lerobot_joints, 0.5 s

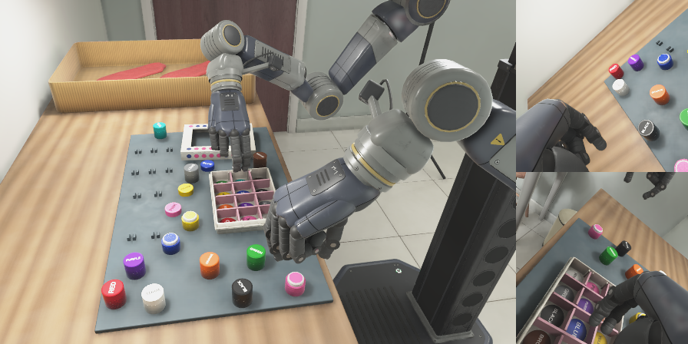R joints 0 45 -15 75 53 -101 -57, 507 -3 78, -2 9 -100, 3 100 9, 18, tips 15 31 124, 24 63 125, 6 63 125, -10 41 61, -22 40 55. L joints 74 67 -67 110 61 -84 20, 472 319 155, -1 0 -100, -100 8 1, 26, tips 15 -18 125, 15 -74 125, 6 -43 74, -10 -40 66, -21 -39 60. Torso joints 520. Base. Camera 592 648 513, -15 -80 -57, -99 17 3
{"right_j1.pos": -0.5, "right_j2.pos": 45.1, "right_j3.pos": -14.8, "right_j4.pos": 75.1, "right_j5.pos": 52.6, "right_j6.pos": -100.7, "right_j7.pos": -56.9, "right_grip.pos": 18, "right_thumb_x.pos": 15.1, "right_thumb_y.pos": 30.6, "right_thumb_z.pos": 124.5, "right_index_x.pos": 24.0, "right_index_y.pos": 63.2, "right_index_z.pos": 125.3, "right_middle_x.pos": 6.4, "right_middle_y.pos": 63.4, "right_middle_z.pos": 125.0, "right_ring_x.pos": -9.6, "right_ring_y.pos": 40.8, "right_ring_z.pos": 61.0, "right_little_x.pos": -21.9, "right_little_y.pos": 39.7, "right_little_z.pos": 55.4, "left_j1.pos": 74.4, "left_j2.pos": 67.1, "left_j3.pos": -66.6, "left_j4.pos": 110.5, "left_j5.pos": 61.0, "left_j6.pos": -84.3, "left_j7.pos": 19.8, "left_grip.pos": 27, "left_thumb_x.pos": 15.2, "left_thumb_y.pos": -17.6, "left_thumb_z.pos": 124.7, "left_index_x.pos": 15.3, "left_index_y.pos": -73.6, "left_index_z.pos": 125.4, "left_middle_x.pos": 6.1, "left_middle_y.pos": -43.3, "left_middle_z.pos": 74.2, "left_ring_x.pos": -9.9, "left_ring_y.pos": -40.1, "left_ring_z.pos": 66.1, "left_little_x.pos": -21.4, "left_little_y.pos": -38.8, "left_little_z.pos": 59.6, "t1.pos": 519.6, "forward.pos": 0.0, "left.pos": 0.0, "turn_left.pos": 0.0}

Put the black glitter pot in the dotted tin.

{"right_j1.pos": 6.3, "right_j2.pos": 50.2, "right_j3.pos": -11.4, "right_j4.pos": 75.5, "right_j5.pos": 47.7, "right_j6.pos": -102.1, "right_j7.pos": -48.3, "right_grip.pos": 41, "right_thumb_x.pos": 14.5, "right_thumb_y.pos": 19.1, "right_thumb_z.pos": 124.4, "right_index_x.pos": 24.0, "right_index_y.pos": 74.2, "right_index_z.pos": 125.3, "right_middle_x.pos": 6.3, "right_middle_y.pos": 73.9, "right_middle_z.pos": 125.0, "right_ring_x.pos": -9.5, "right_ring_y.pos": 39.3, "right_ring_z.pos": 65.5, "right_little_x.pos": -20.9, "right_little_y.pos": 38.7, "right_little_z.pos": 59.4, "left_j1.pos": 63.6, "left_j2.pos": 60.9, "left_j3.pos": -74.9, "left_j4.pos": 99.6, "left_j5.pos": 49.9, "left_j6.pos": -72.9, "left_j7.pos": 20.3, "left_grip.pos": 25, "left_thumb_x.pos": 15.2, "left_thumb_y.pos": -19.6, "left_thumb_z.pos": 123.7, "left_index_x.pos": 15.6, "left_index_y.pos": -74.4, "left_index_z.pos": 125.4, "left_middle_x.pos": 6.1, "left_middle_y.pos": -43.3, "left_middle_z.pos": 74.2, "left_ring_x.pos": -9.9, "left_ring_y.pos": -40.1, "left_ring_z.pos": 66.2, "left_little_x.pos": -21.5, "left_little_y.pos": -39.1, "left_little_z.pos": 59.8, "t1.pos": 519.8, "forward.pos": -0.2, "left.pos": -0.1, "turn_left.pos": 0.0}
